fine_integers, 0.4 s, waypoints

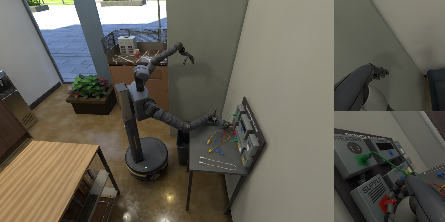R 698 -539 88, 76 -63 -13, -56 -75 35, 0, tips 14 36 105, 19 58 109, 6 45 62, -10 43 56, -22 42 51. L 602 86 451, 0 0 -100, -100 0 0, 96, tips 15 12 123, 21 -106 124, 4 -106 125, -13 -107 122, -28 -104 102. Base. Camera -273 -1276 1142, 32 71 -63, 90 -43 -3
69811,-53920,8781,19421,-3195,14863,41,1438,3632,10508,1861,5829,10933,624,4518,6183,-983,4323,5615,-2193,4208,5120,60173,8563,45057,22224,-22201,51,9600,1504,1198,12309,2108,-10565,12424,398,-10618,12530,-1253,-10690,12154,-2814,-10437,10222,0,0,0

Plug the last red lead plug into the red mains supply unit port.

69772,-53849,8555,19423,-3195,14861,0,1868,4873,9894,2176,4030,9927,616,4481,6355,-984,4324,5529,-2161,4169,5078,60497,8348,44889,22218,-22196,-1,9600,1504,1198,12309,2108,-10565,12424,398,-10619,12530,-1253,-10690,12154,-2814,-10437,10222,28,0,1
